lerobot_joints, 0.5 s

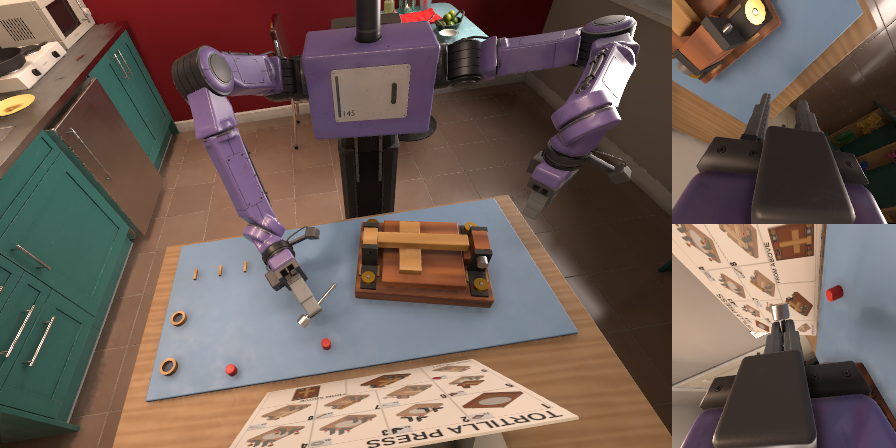R joints 124 19 12 101 -64 56 88, 657 -144 114, 81 55 -20, -26 3 -97, 7. L joints 131 69 56 110 -41 -109 -68, 463 335 169, 0 0 -100, -65 76 0, 38. Torso joints 767. Base. Camera 950 -41 709, -65 -8 -76, -1 100 -9
{"right_j1.pos": 124.1, "right_j2.pos": 19.2, "right_j3.pos": 11.9, "right_j4.pos": 101.2, "right_j5.pos": -63.9, "right_j6.pos": 55.7, "right_j7.pos": 87.7, "right_grip.pos": 7, "left_j1.pos": 130.9, "left_j2.pos": 69.2, "left_j3.pos": 55.5, "left_j4.pos": 109.7, "left_j5.pos": -41.0, "left_j6.pos": -109.0, "left_j7.pos": -67.9, "left_grip.pos": 40, "t1.pos": 767.1, "forward.pos": 0.0, "left.pos": 0.0, "turn_left.pos": 0.0}

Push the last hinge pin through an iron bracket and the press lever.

{"right_j1.pos": 133.3, "right_j2.pos": -2.0, "right_j3.pos": 8.5, "right_j4.pos": 93.7, "right_j5.pos": -108.6, "right_j6.pos": 39.7, "right_j7.pos": 123.8, "right_grip.pos": 0, "left_j1.pos": 131.0, "left_j2.pos": 69.2, "left_j3.pos": 55.6, "left_j4.pos": 109.7, "left_j5.pos": -40.9, "left_j6.pos": -109.2, "left_j7.pos": -67.8, "left_grip.pos": 40, "t1.pos": 766.1, "forward.pos": 0.0, "left.pos": 0.0, "turn_left.pos": 0.0}
